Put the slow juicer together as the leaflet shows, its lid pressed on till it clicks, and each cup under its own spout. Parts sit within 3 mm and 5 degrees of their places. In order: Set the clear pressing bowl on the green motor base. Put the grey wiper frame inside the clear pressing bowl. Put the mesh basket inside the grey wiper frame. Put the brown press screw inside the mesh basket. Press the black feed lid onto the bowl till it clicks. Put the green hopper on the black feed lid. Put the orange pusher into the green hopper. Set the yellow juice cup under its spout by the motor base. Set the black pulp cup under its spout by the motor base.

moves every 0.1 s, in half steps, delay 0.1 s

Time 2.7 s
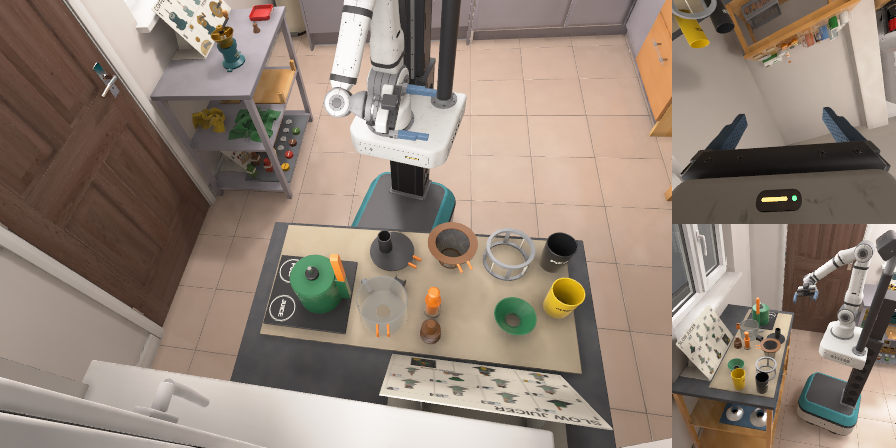C557 R528684441597511477525470592110e502617517

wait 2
R500506500502496504500
R501514497502492510500
R500524496503488516500
R498534495504482524500
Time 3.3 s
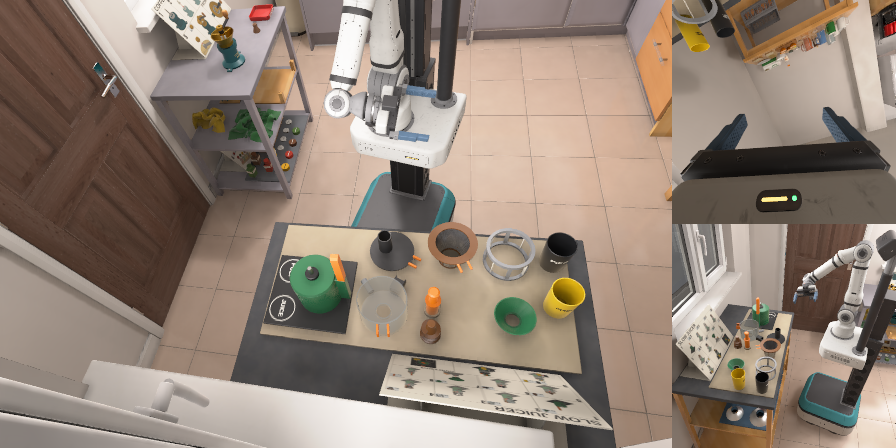C557 R528685441597514480523470592110e502617516

R492544492507476530500
R487552486505474535500
R479558481503472542500
R470564476502468549500
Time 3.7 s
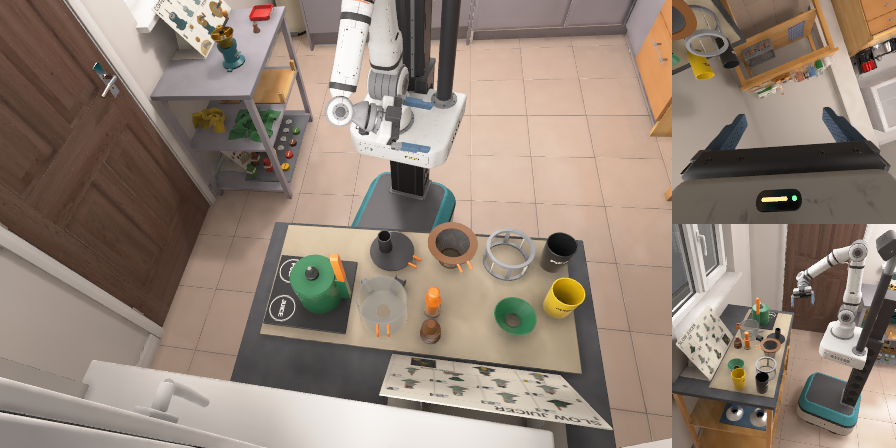C557 R527694439594535497514471595110e499618509

R459568466497464554500
R448568453495464557500
R438562438490464561500
R433556423485462561500
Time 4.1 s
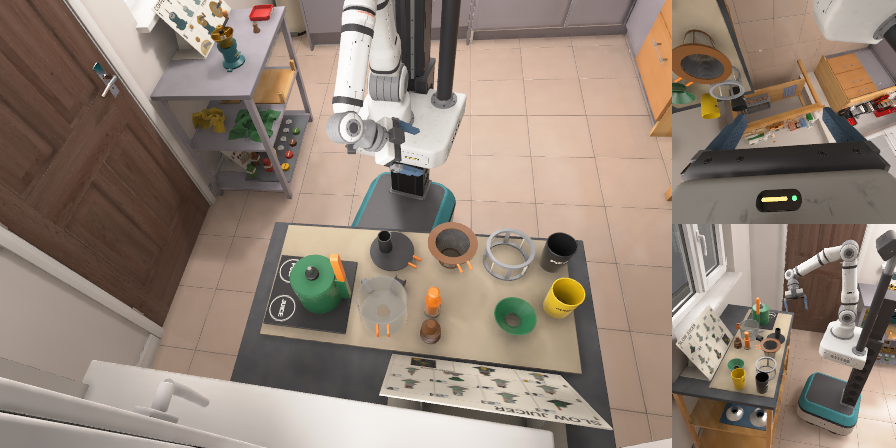C557 R518709431571568518500475597110e497620497

R431548404482460563500
R433536388477460563500
R438522374472462560500
R449508365469462558500
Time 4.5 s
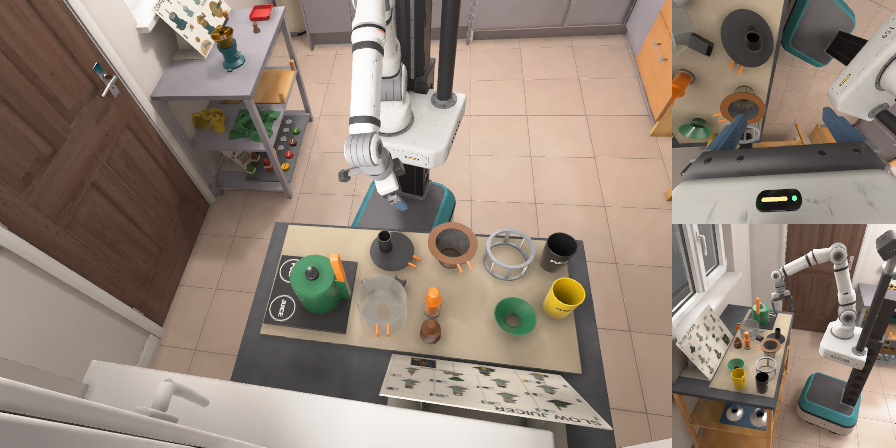C557 R504720411526594522480483597110e498624481

R462494359467462554500
R476482357466464548500
R492474364467466543500
R505468373469468540500
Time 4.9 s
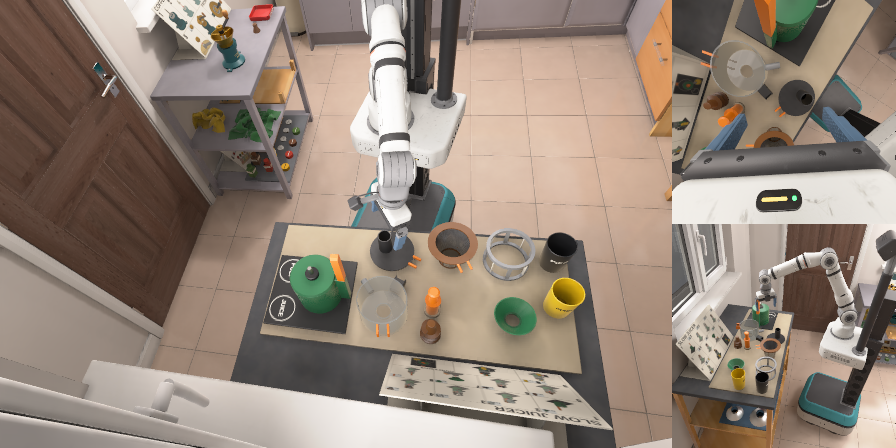C557 R495719381483599500458493591110e503630468

R515464386472470534500
R520466402474474529500
R522468420477478523500
R521474438481482517500
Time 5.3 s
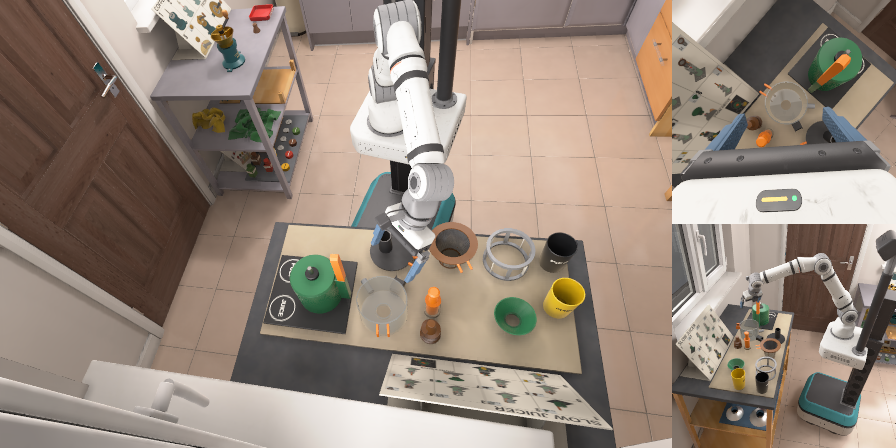C557 R498712355462588473440498580110e509636460

R516480458488488512500
R509488476492494508500
hold
R500498500
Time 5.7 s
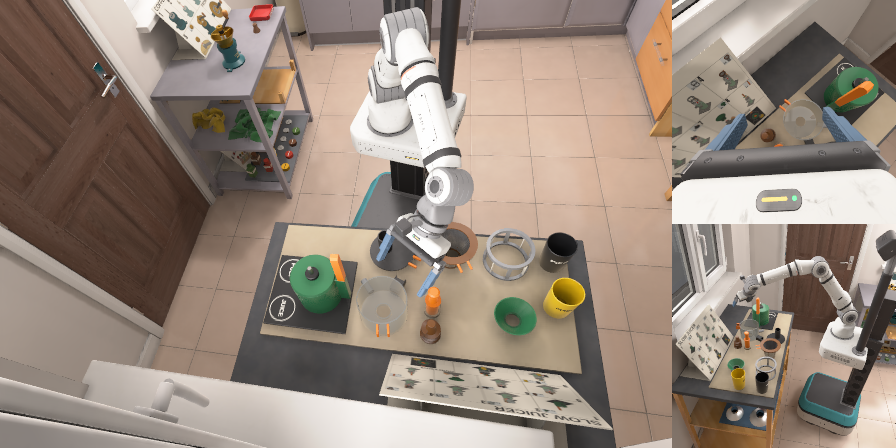C557 R501708345456581461433499574110e512639457

hold
hold
R500500500
R500504500
R500516500e500516500
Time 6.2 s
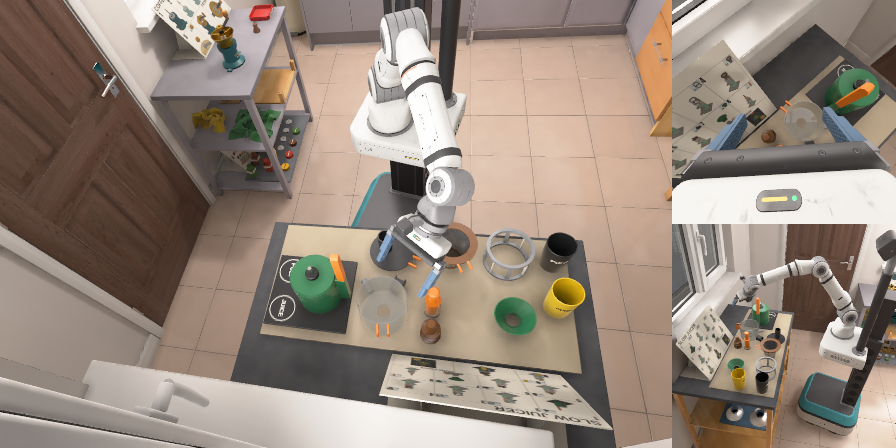C557 R501708345456581461433499574110e512639457

R500528500e500530500
R500538500e500538500
R500544500e500540500
R501548502e500542500
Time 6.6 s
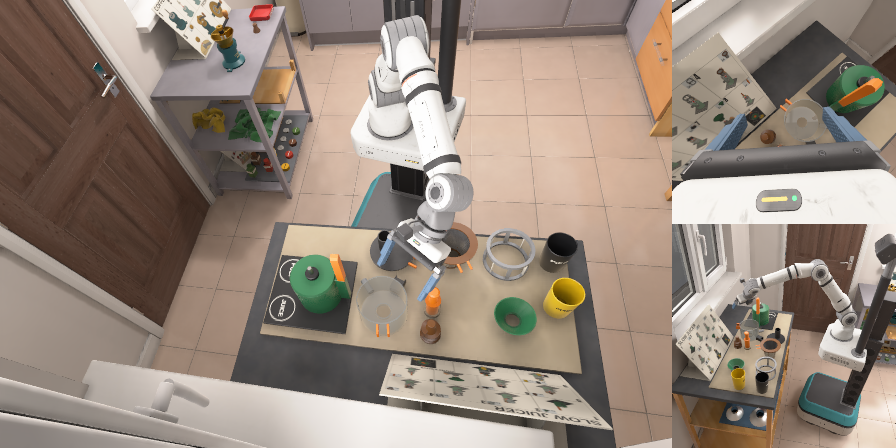C557 R501714345456581461433499574110e512644457

R500546500e500542500
R500542500e500540500
R500538500e500538500
R500538500e500538500
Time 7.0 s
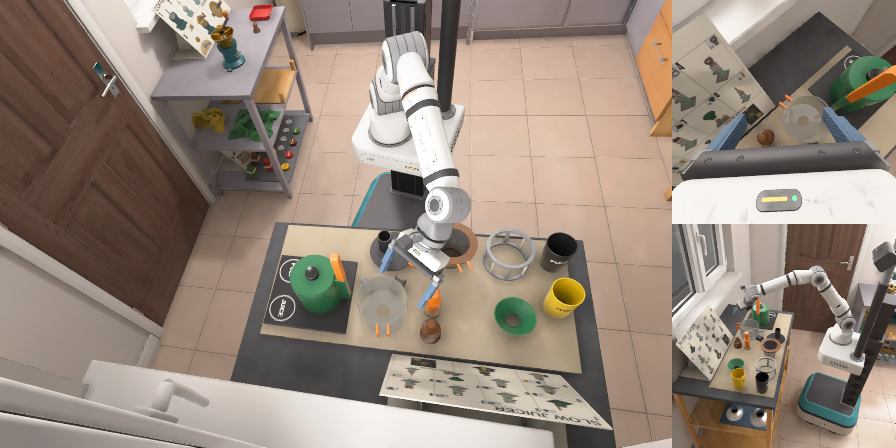C557 R501724345456581461433499574110e512653456

R500538500e500538500
R500536500e499538503
R501536502e499538503
R501540502e500540500
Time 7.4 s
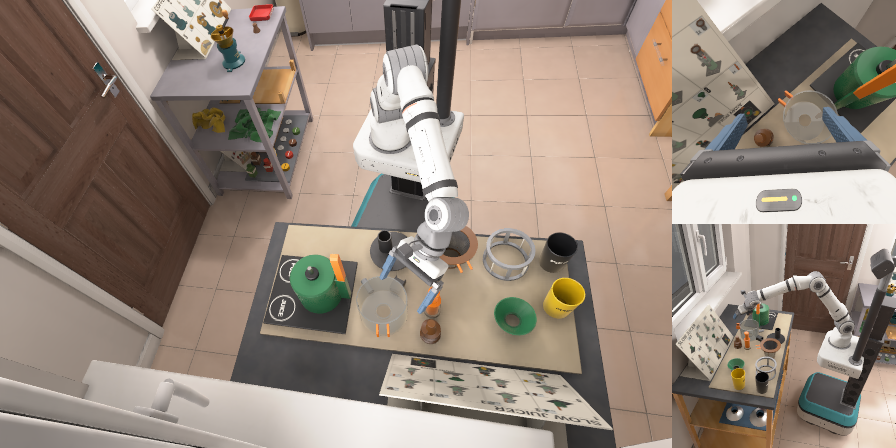C557 R501732345456581461433499574110e512662456

R500540500e500540500
R500540500e500540500
R500536500e500540500
R500536500e500540500
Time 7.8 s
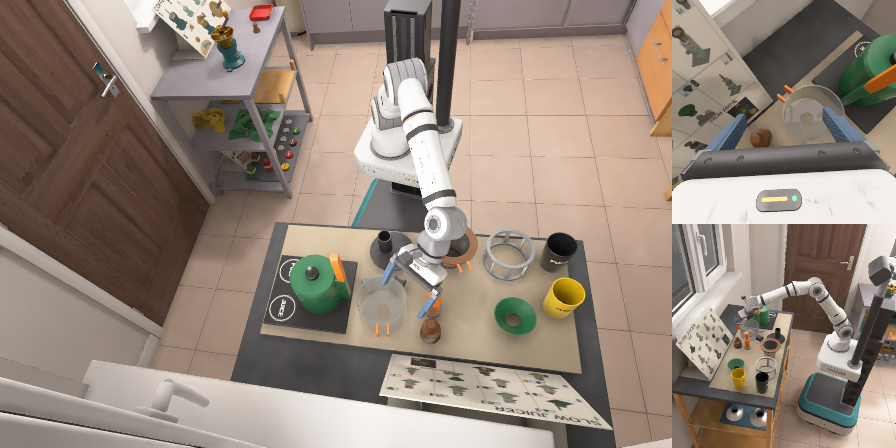C557 R501741345456581461433499574110e512670456

R500538500e500540500
R500540500e500540500
R500536500e499538503
R500528500e499536503
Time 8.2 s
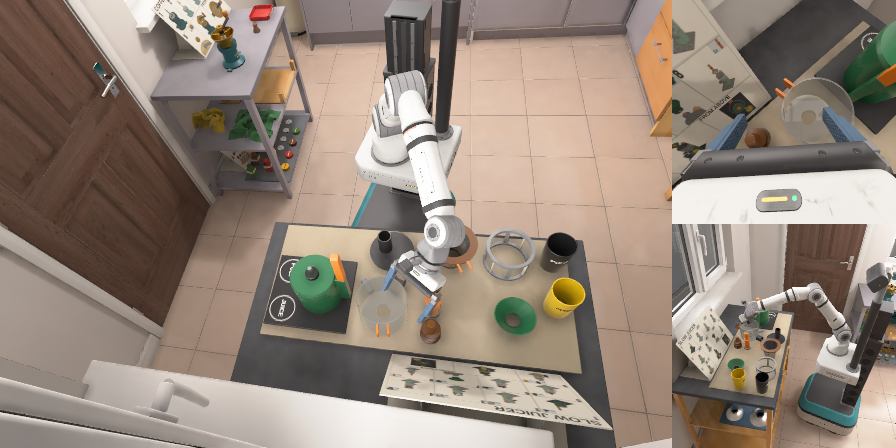C557 R501750345456581461433499574110e512679456

R500514500e499524503
hold
hold
hold
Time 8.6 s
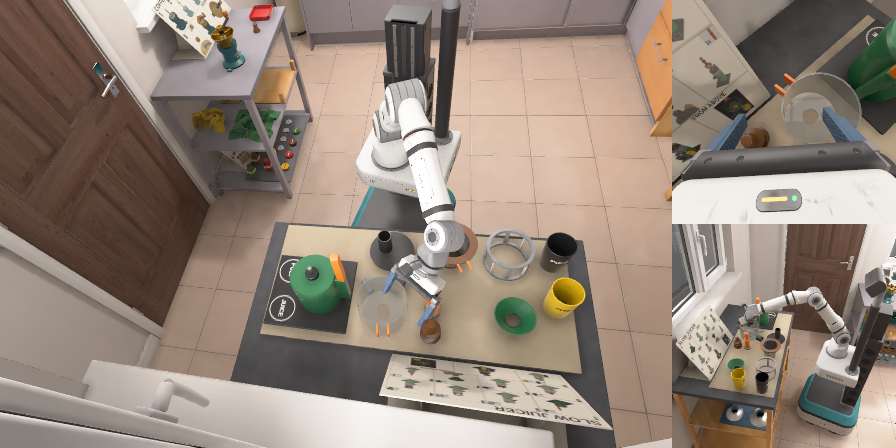C557 R501753345456581461433499574110e512684457

hold
hold
R499510498500500500460
R497520497497500499460
R496524495497500499460
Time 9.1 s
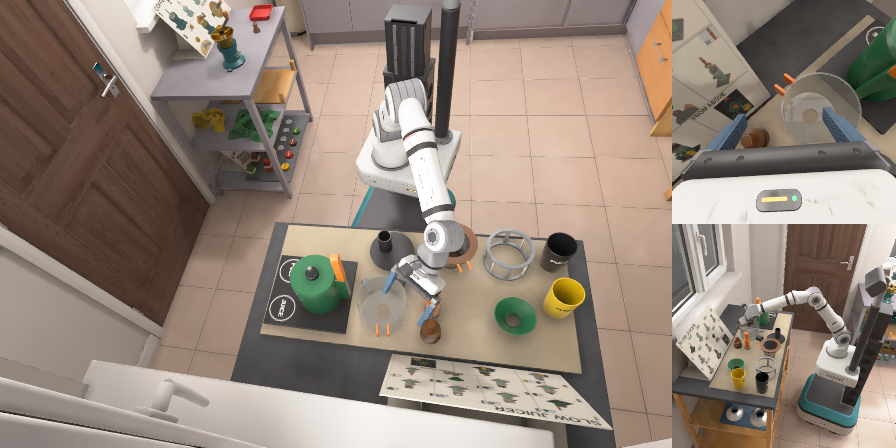C557 R501754345456581461433499574110e512685456

R495524493497500499460
R491536489499500498460
R485548485500500500460
R482548484500500500460
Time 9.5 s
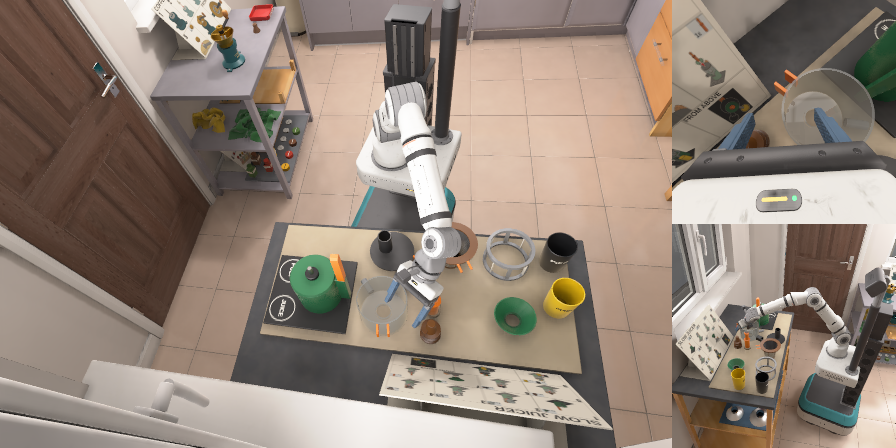C557 R500761343457581460433501574081e512686454

R485542485500500500464
R490524493
hold
hold
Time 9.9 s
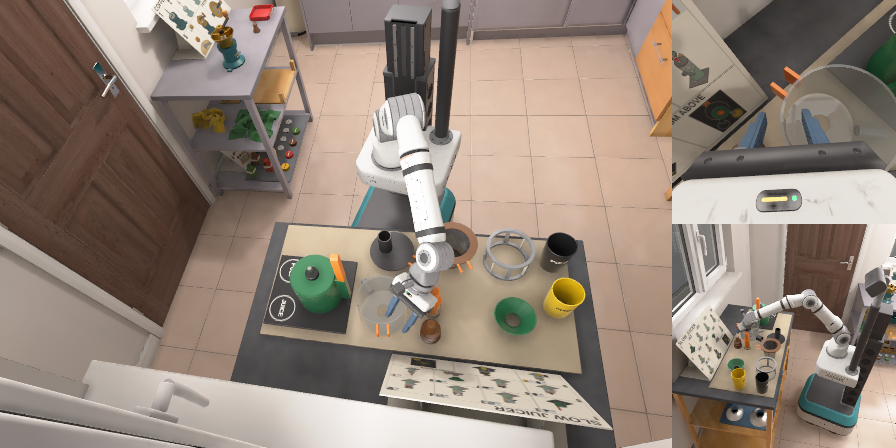C557 R497769340457581460433501574045e511690450

R500498500500500500463
hold
hold
hold
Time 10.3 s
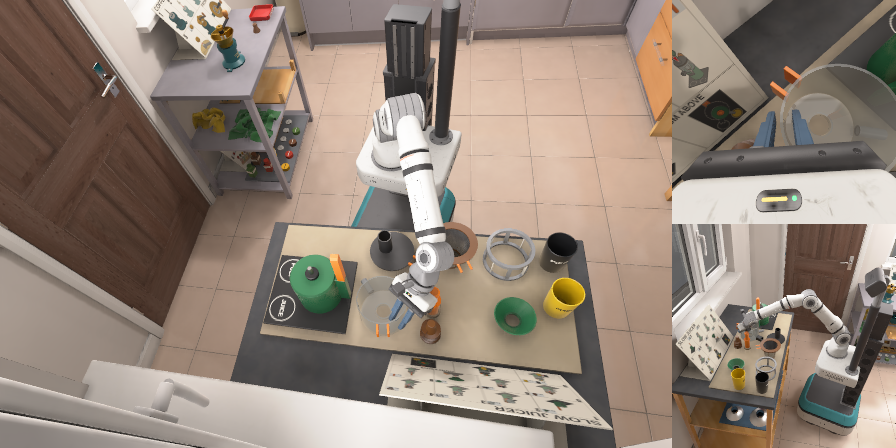C557 R497769340457581460433501574018e511690450

R500500500
hold
R500496500
R500480500
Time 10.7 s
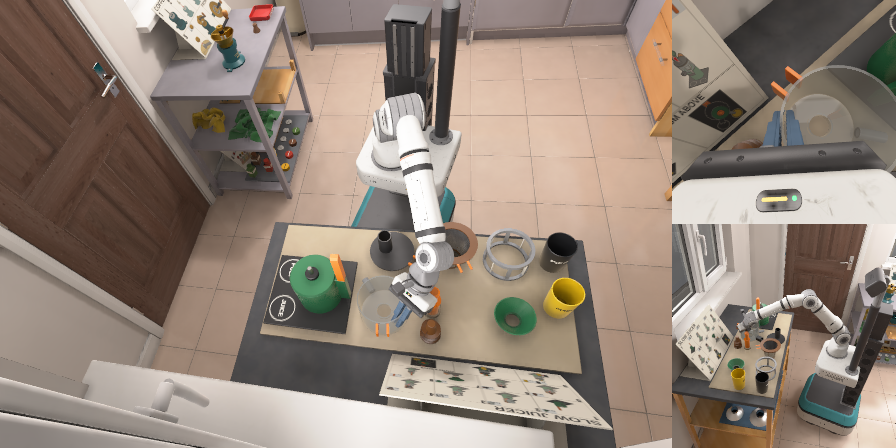C557 R497769340457581460433501574006e511690450

R500460500
R499442503
R501438502
R500458500
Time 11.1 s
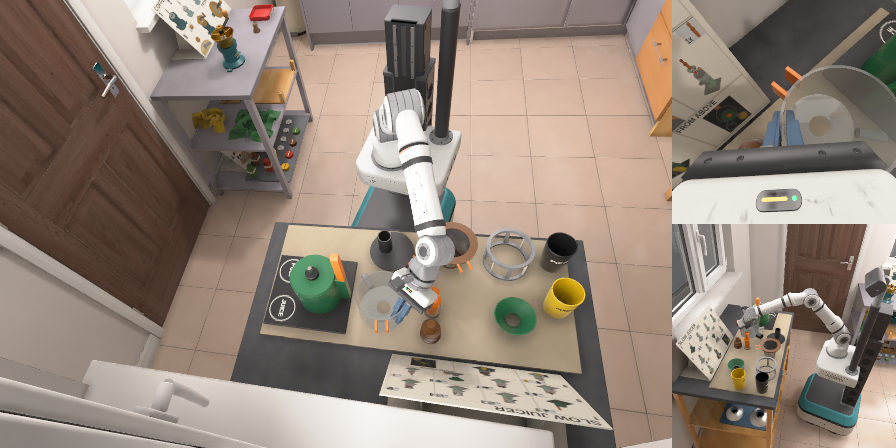C557 R497760340457581460433501574006e510688452

R500484500
hold
hold
hold
R508478527501488502500
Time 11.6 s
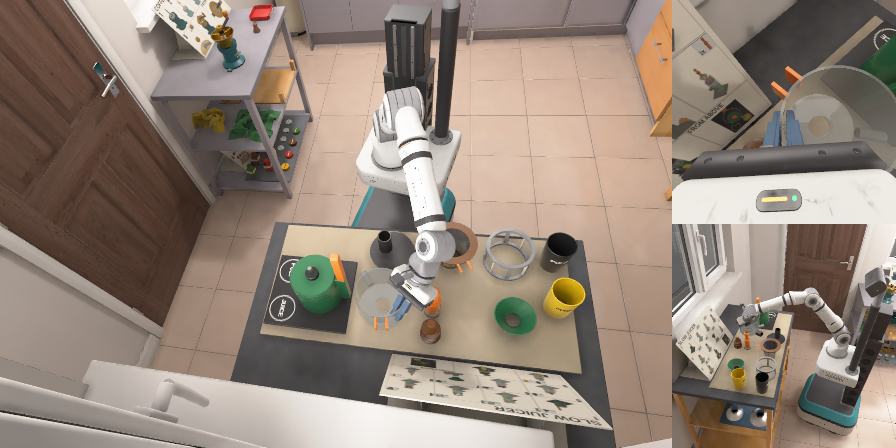C557 R497757340457581459433501574006e510687453

R516458556501476502500
R521444582500470500500
R520448590503466501500
R515450594503464501500
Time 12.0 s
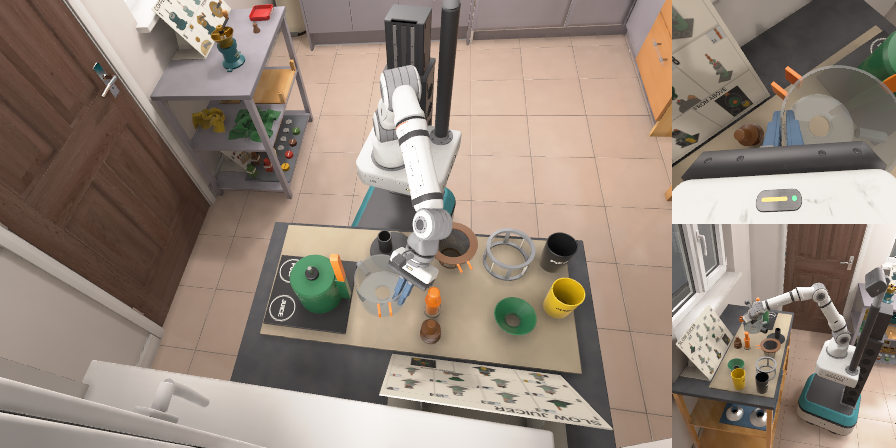C557 R500750350463580453422502563006e509677466

R509448599503464501500
R502446598503464501500
R492444595503464501500
R481442590503464501500
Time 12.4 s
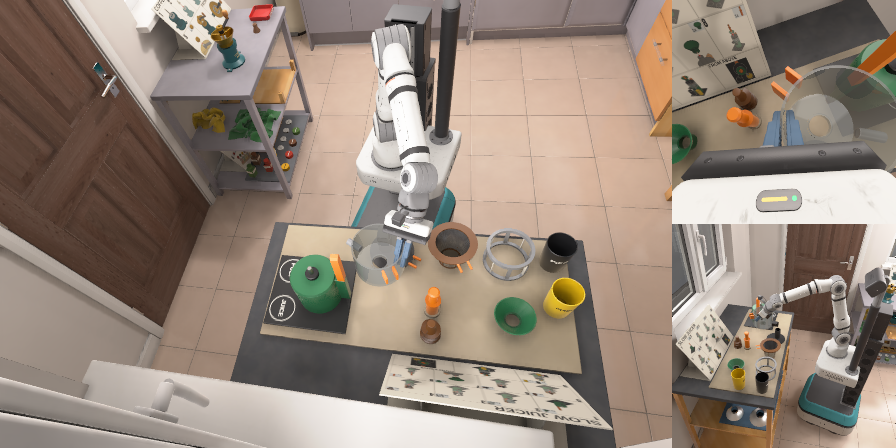C557 R502739371477580445408501539006e505666492

R468440586503464501500
R453438576503464501500
R438438562501464502500
R425444542501462502500
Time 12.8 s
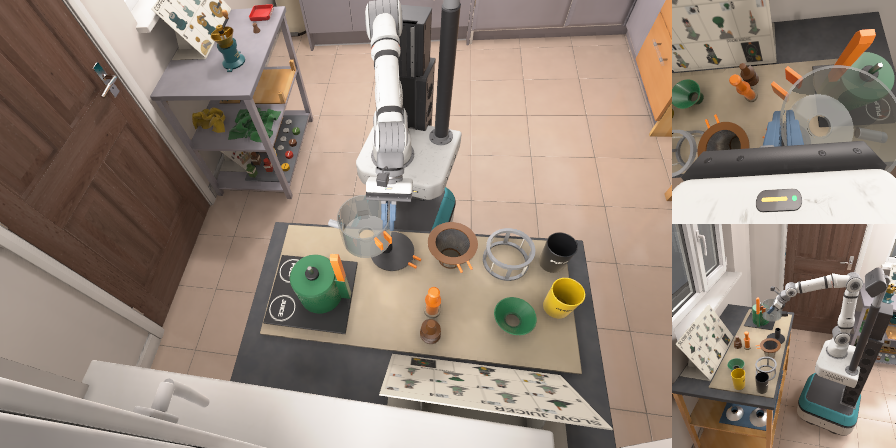C557 R495726390493580441401501512006e503663516

R413448525501462502500
R403456504501464502500
R400464485501464502500
R403476469501464502500
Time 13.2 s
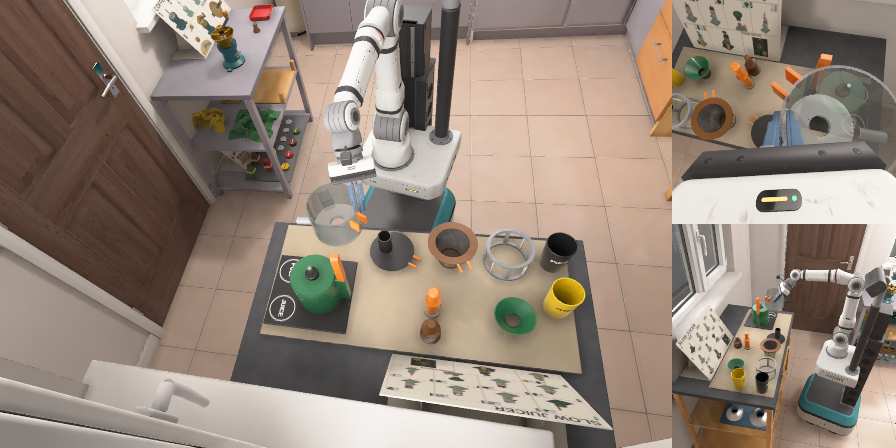C557 R477715396511580441401501484006e502663517

R408488455501464502500
R420506443499464503500
R439524435498466501500
R479538448498472501500
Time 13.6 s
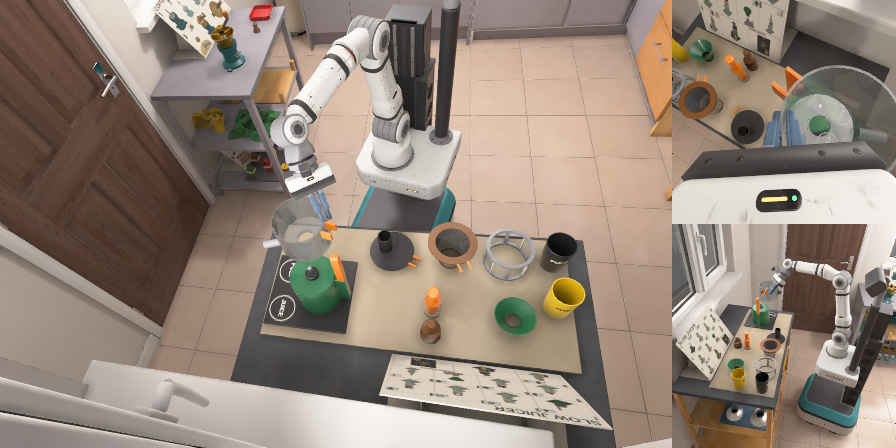C557 R457712386526580447410501457006e490666497

R511544467498480501500
R520526487499490503500
hold
hold
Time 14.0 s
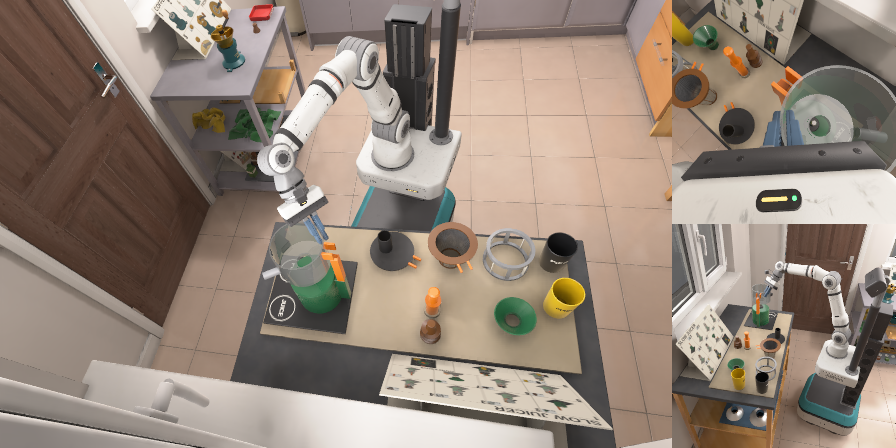C557 R456720378535580451418501443006e483670486

R499498503498500501500
hold
hold
hold
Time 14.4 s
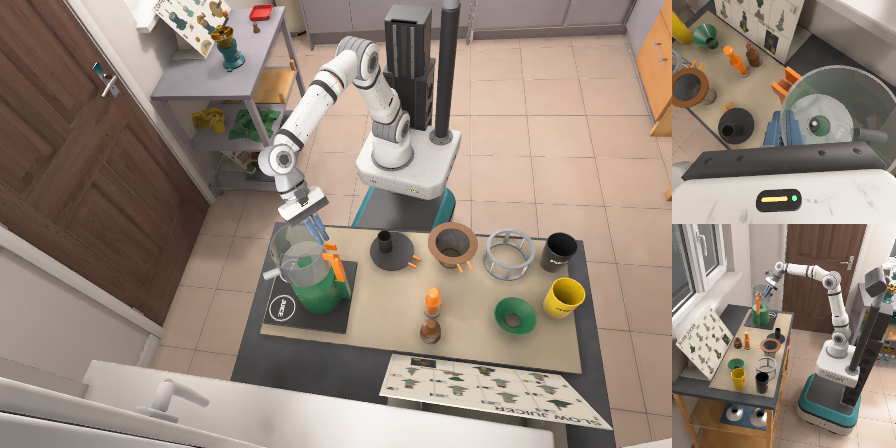C557 R456720378535580451418500443006e483670486

R507502495
R510510493
R508528494
R502542499
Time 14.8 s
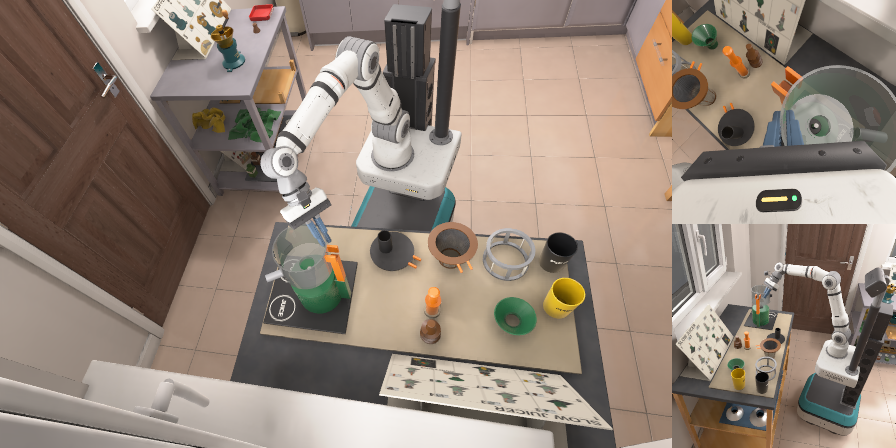C557 R457722377535580451418500443006e483670486

R500548500
R500546500
R501538502
R501528502
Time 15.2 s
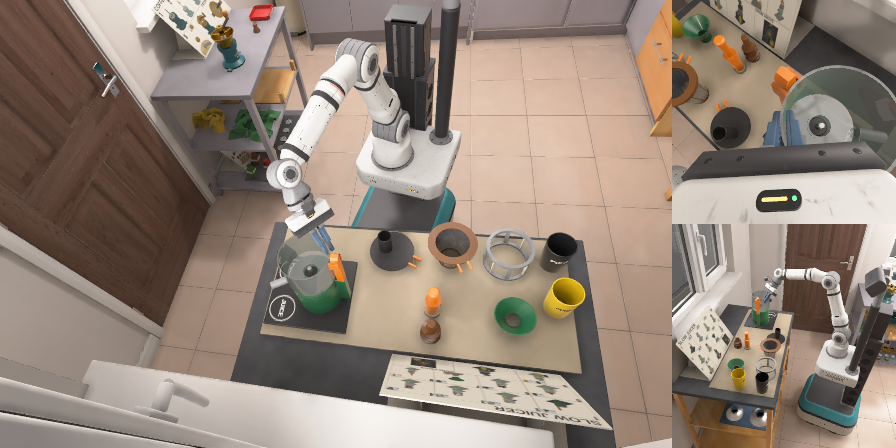C557 R458733377535580451418500443006e483670485

R501512502
hold
hold
R500504500499498498520
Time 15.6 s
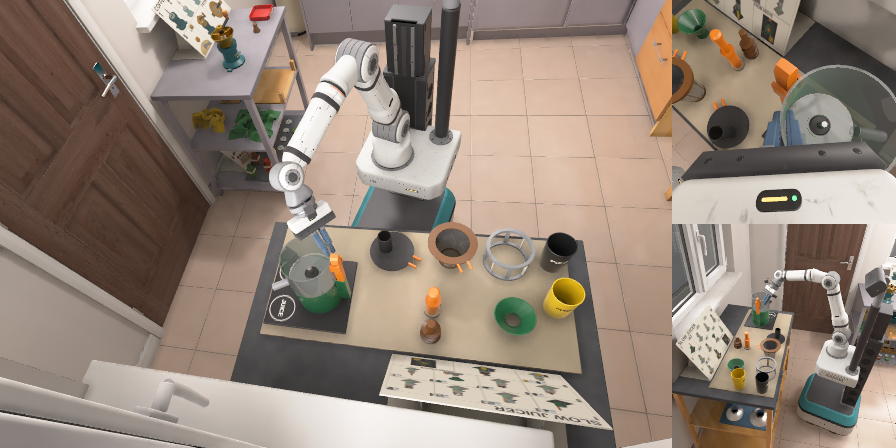C557 R458735377534580451418500443006e483670485

hold
hold
hold
R500498500
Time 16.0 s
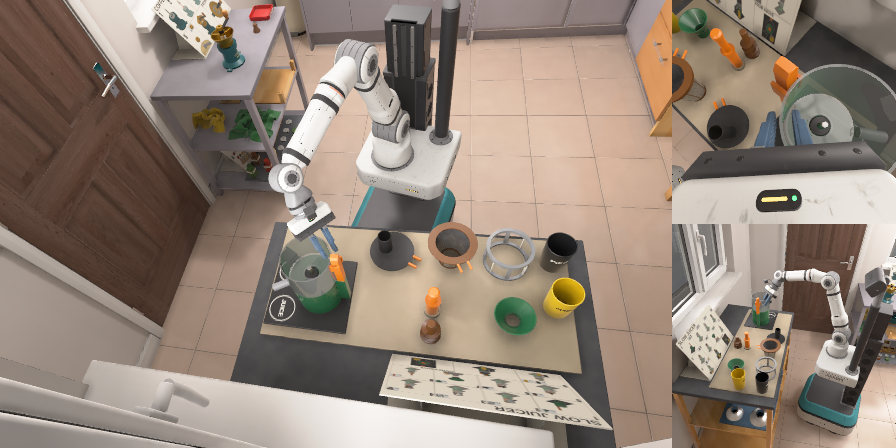C557 R458736377535580451418500442026e483671484

hold
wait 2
R496474506
R492450512500502500540
R489438516
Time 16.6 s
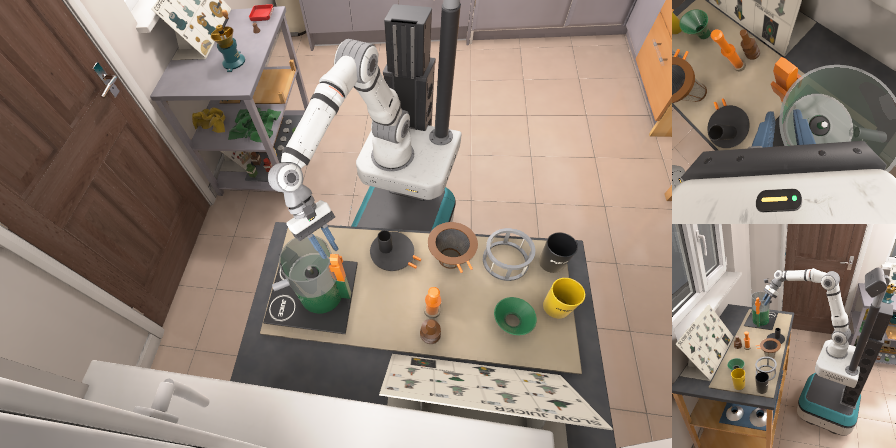C557 R457733377535580451418500442026e483671485

R493440514
R516448517
R546458519500502500500
R575478517501504502500
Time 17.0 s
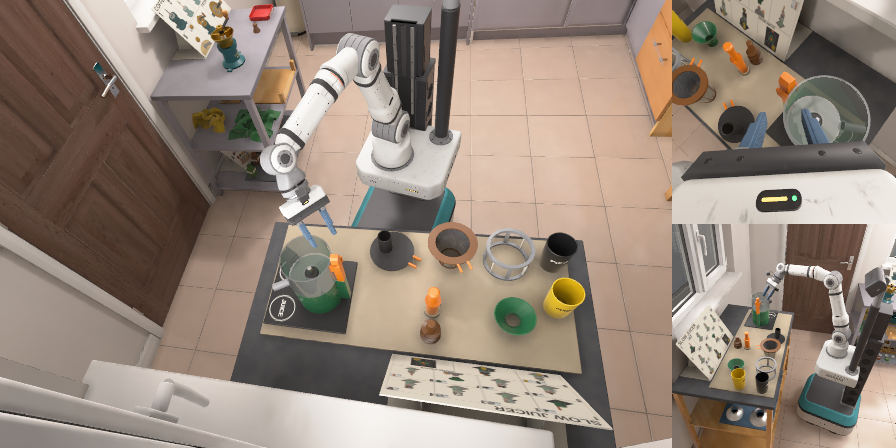C557 R457721381535580450418500443054e485669489

R594498515
R605510515502504499500
R606516512502504499500
R605520510500504500500
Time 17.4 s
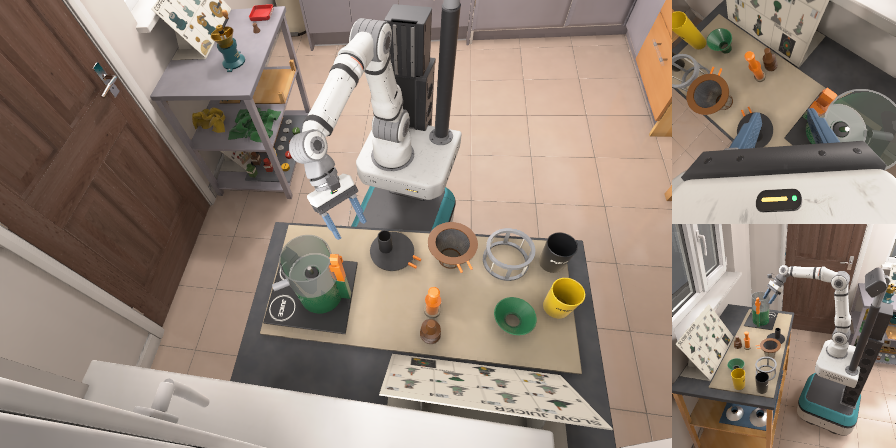C557 R476719384533580450416500445066e494665498

R603524511500504500500
R603526511500504500500
R603528509500504500500
R602528507502504499500
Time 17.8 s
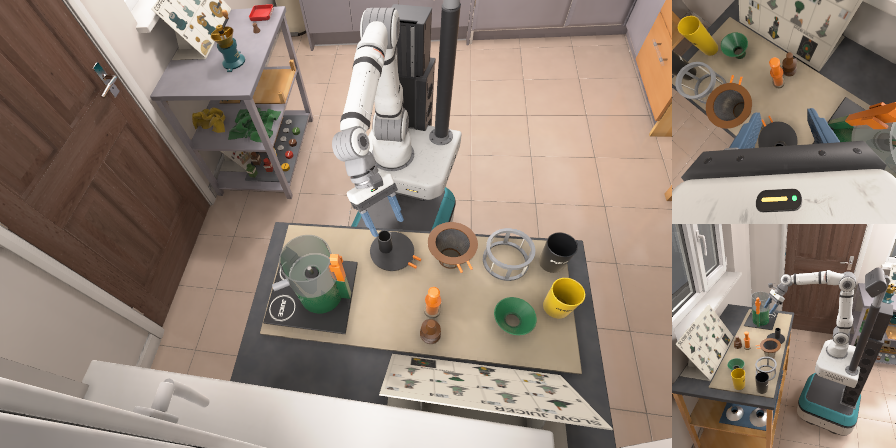C557 R499724387530581449414500448066e500663506

R602530507
R602532507500504500500
R602534507500504500500
R602534507500504500500
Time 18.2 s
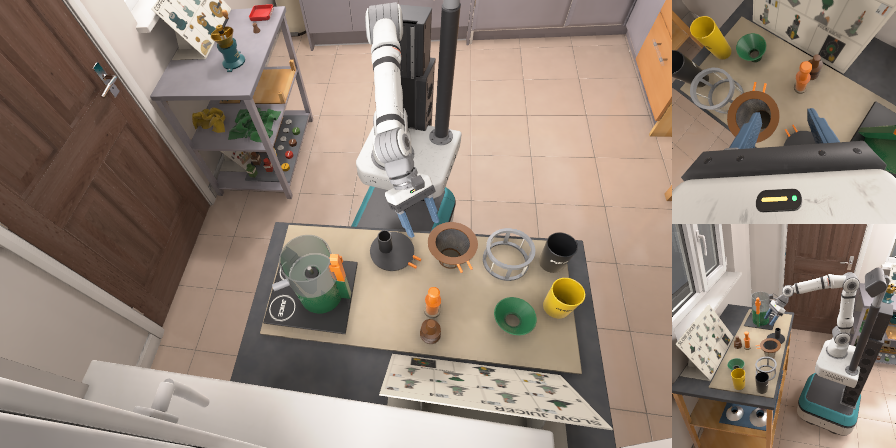C557 R522731389529581449413500451066e503663509

R601536506
R599536506502504499500
R598538505
R599540502500504500500
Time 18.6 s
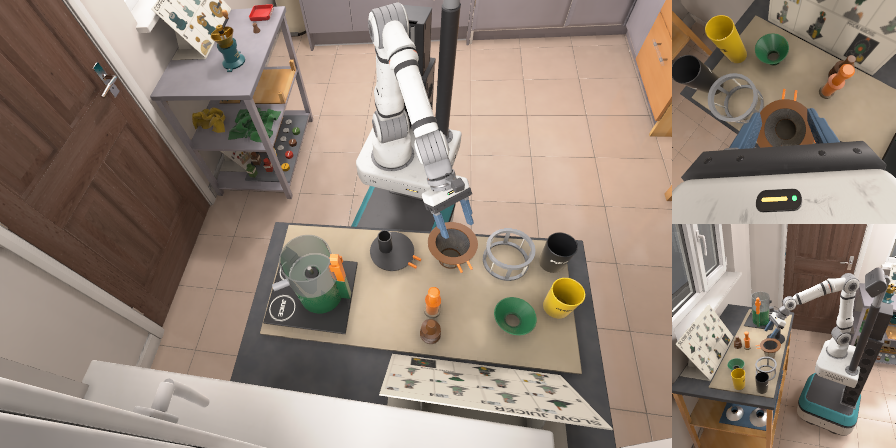C557 R544739391527582449411500454066e506663506

R599544502500504500500
R597544503
R592546501501504497500
R577546496
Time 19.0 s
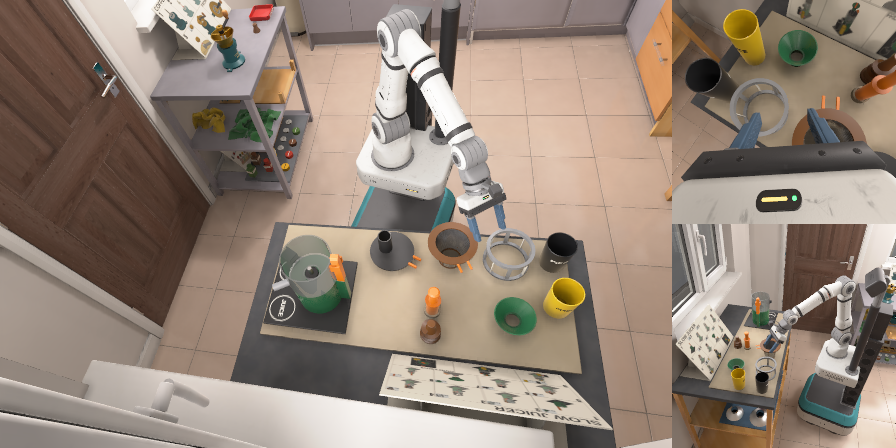C557 R566749391525582448410500457066e513665498

R557542495500502500500
R529524496
hold
hold
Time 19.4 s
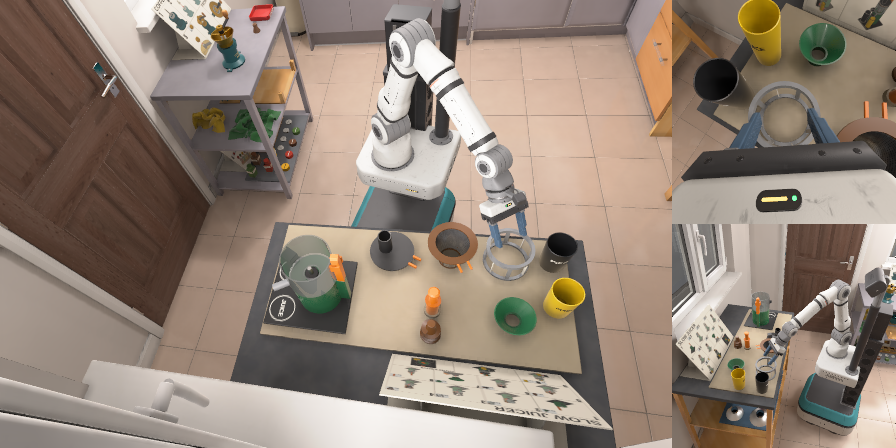C557 R578757391524582448409500459066e520668491

hold
R500500500
hold
hold
R500516500502502499500
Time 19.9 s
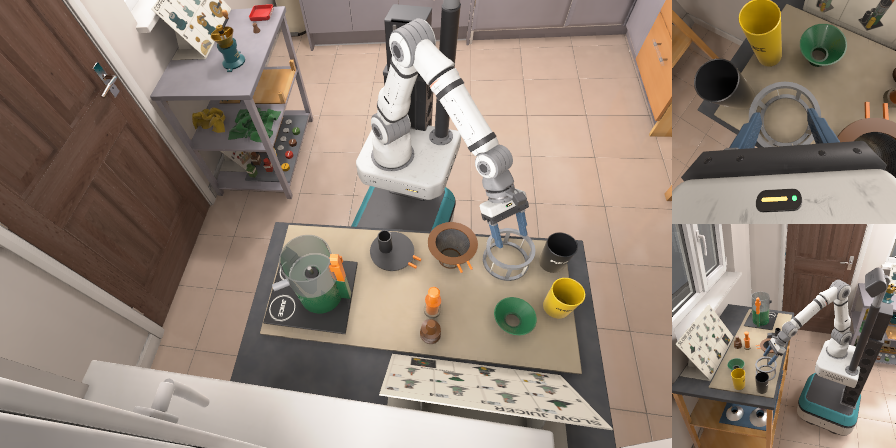C557 R578757391524582448409501459066e520668491

R501532497
R505540491
R505536487
R505534487
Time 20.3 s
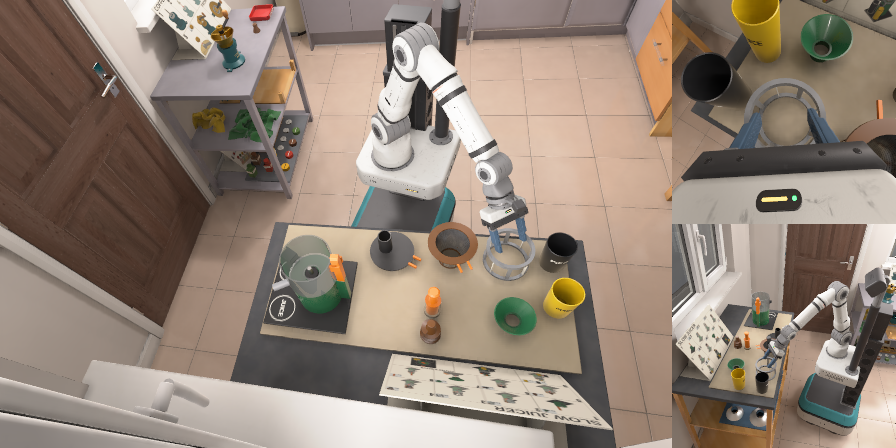C557 R579764389524582449409501459066e521669488

R506530489500500500523
R504518494
hold
hold
